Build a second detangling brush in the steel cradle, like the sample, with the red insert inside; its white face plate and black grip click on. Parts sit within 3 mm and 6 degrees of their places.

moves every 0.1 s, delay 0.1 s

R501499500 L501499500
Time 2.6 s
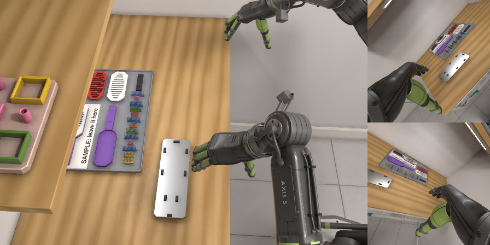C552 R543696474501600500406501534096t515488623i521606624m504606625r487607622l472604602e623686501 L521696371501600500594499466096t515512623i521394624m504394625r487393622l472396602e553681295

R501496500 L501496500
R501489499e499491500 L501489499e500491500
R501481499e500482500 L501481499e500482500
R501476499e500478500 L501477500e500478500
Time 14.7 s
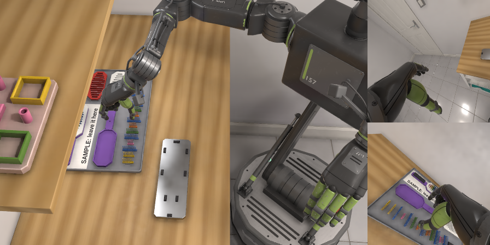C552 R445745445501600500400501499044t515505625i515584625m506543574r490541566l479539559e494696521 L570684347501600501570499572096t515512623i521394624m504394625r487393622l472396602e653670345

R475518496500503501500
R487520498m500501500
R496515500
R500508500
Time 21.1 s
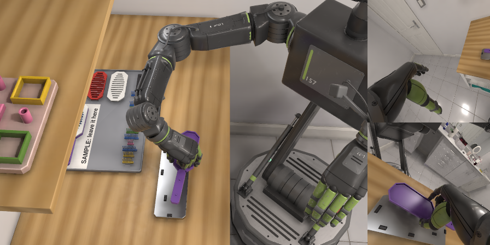C552 R500752409500600500599500485037t515510624i516580625m506545563r490543556l478542551e492703483 L570684347501600501570499572096t515512623i521394624m504394625r487393622l472396602e653670345

R506512498
R503508500
R501502501500500500500
hold
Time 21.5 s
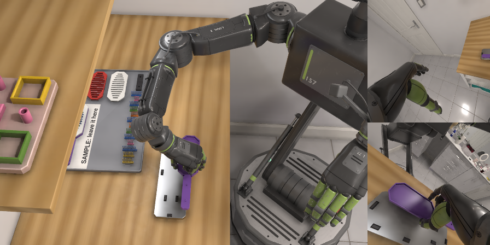C552 R502756408500600500600500493037t515510625i516580625m506545563r490543556l478542551e493705478 L570684347501600500570499572096t515512623i521394624m504394625r487393622l472396602e653670345

hold
hold
hold
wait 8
R490501502
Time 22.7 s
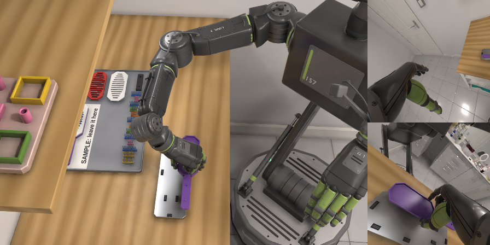C552 R502756408500600500600500493037t515510624i516580625m506545563r490543556l478542551e493706478 L570684347501600501570499572096t515512623i521394624m504394625r487393622l472396602e653670345

R480504504
R477508504
R479510503
R487511502
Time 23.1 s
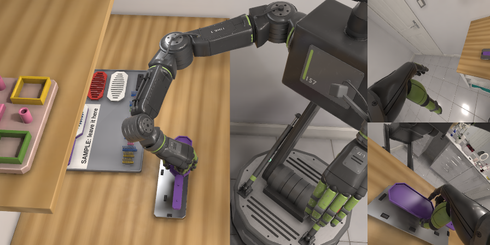C552 R495758409500600500600500493037t515510625i516580625m506545563r490543556l478542551e493706477 L570684347501600500570499572096t515512623i521394624m504394625r487393622l472396602e653670345

R495511501
R499509501
R501506501
hold
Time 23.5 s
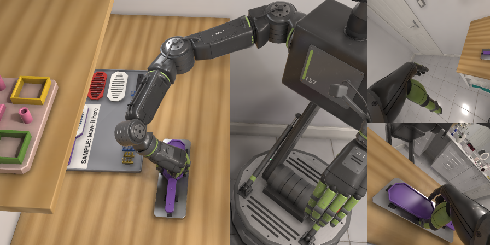C552 R491763409500600500600500493037t515510625i516580625m506545563r490543556l478542551e494709475 L570684347501600501570499572096t515512623i521394624m504394625r487393622l472396602e653670345

R501503501
hold
hold
hold
Rt501514500i500489500
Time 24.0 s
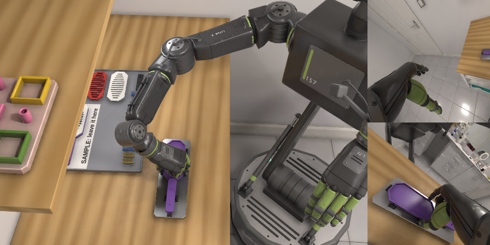C552 R491764409501600499600499493037t515510625i516579625m506545563r490543556l478542551e494709475 L570684347501600501570499572096t515512623i521394624m504394625r487393622l472396602e653670345

Rt501502502i500500502m500499503r500500501
Rt500491501i499514501m500500506r500499502l500499501
Rt500483499i500526498m500498508r500499505l501499503
Rt499483498m500499508r500498508l501497506
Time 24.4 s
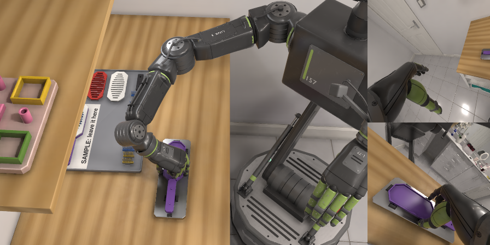C552 R491764409501600500600499493047t516504626i515588627m506544567r490542557l478541552e494709475 L570684347501600501570499572096t515512623i521394624m504394625r487393622l472396602e653670345

Rt500487497i501512497l501498507
Rt500494498i500503499r500501503
Rr500500502
hold
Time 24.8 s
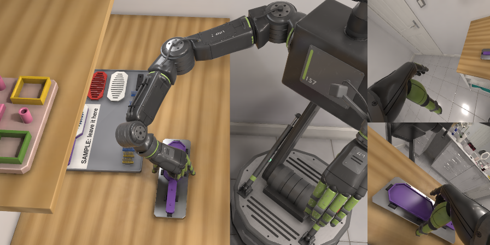C552 R491765409500600500600500493070t515489623i515604624m506543574r490541565l479539559e494709475 L570684347501600501570499572096t515512623i521394624m504394625r487393622l472396602e653670345

hold
hold
R500489501t500508501i500496501e499492499
R499479503t500516500i500488501
R494473510500505500500t500516497i500488501
